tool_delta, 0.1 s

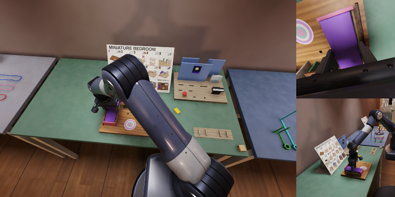R -213 719 414, 9 100 -1, -99 9 9, 58. Base. Head 5 55. Camera 787, 0 82 57, 100 0 0

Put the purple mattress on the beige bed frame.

R500503501500500500491 B500500500
